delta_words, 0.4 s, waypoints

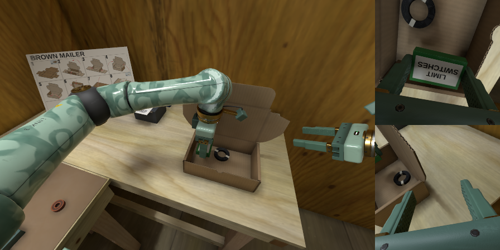R 347 329 308, -59 50 64, 74 0 68, 66. L 59 382 320, 0 100 0, -30 0 -95, 69. Base. Head 16 42. Camera 478, 0 68 74, 100 0 0

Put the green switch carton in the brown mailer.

R left 1 tipaway 0 L down 66 tipaway 0 close 2 B500500500
